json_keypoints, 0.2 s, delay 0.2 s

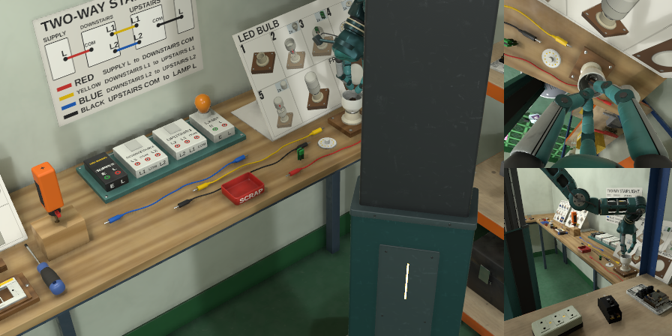R 469 214 130, 0 0 -100, 76 -64 0, 12, tips 0 2 152, 17 10 157, -18 10 157. Base. Camera -1312 -44 1240, 76 23 -61, 25 -97 -6
{"arm": {"points": [469.4, 214.4, 250.3, 456.8, 224.4, 130.3, 481.2, 203.9, 130.3], "thumb": [0.0, 2.4, 152.0], "index": [16.7, 9.7, 157.2], "middle": [-18.1, 10.5, 157.4]}, "base": [0.0, 0.0, 0.000]}

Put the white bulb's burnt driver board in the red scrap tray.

{"arm": {"points": [469.5, 214.4, 250.3, 450.9, 229.6, 130.3, 487.4, 198.8, 130.2], "thumb": [0.0, 33.1, 136.6], "index": [15.6, 8.9, 160.4], "middle": [-14.9, 8.6, 161.0]}, "base": [-0.1, 0.0, 0.000]}
